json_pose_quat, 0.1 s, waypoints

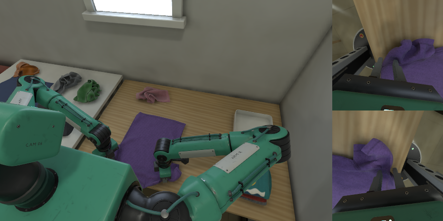R 294 -158 37, -18 0 -98, -90 -41 16, 28. L 292 130 38, -18 0 -98, 90 -41 -16, 28. Base. Camera 35 -288 871, 60 22 -77, 28 -96 -5
{"right": {"position": [0.294, -0.158, 0.037], "rotation": [0.050, 0.835, -0.543, -0.073], "gripper": 0.028}, "left": {"position": [0.292, 0.130, 0.038], "rotation": [0.050, -0.835, -0.542, 0.073], "gripper": 0.028}, "base": [0.000, 0.000, 0.000]}

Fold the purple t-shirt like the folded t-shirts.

{"right": {"position": [0.290, -0.162, 0.052], "rotation": [0.049, 0.835, -0.543, -0.070], "gripper": 0.031}, "left": {"position": [0.288, 0.134, 0.054], "rotation": [0.049, -0.836, -0.542, 0.071], "gripper": 0.031}}
